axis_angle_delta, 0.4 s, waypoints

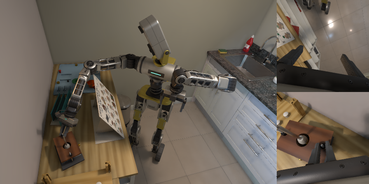R 663 -387 106, 63 -5 -78, -7 -100 0, 16. L 364 174 345, 0 0 -100, 0 100 0, 110. Base. Camera 1107 214 1047, -72 -24 -66, -38 92 8

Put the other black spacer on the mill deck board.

right position: 0.0 0.0 -0.1; rotation: 0.19 0.98 -0.04 0.1; gripper: 2.7
left position: 0.0 0.0 0.0
base: 0.0 0.0 0.0
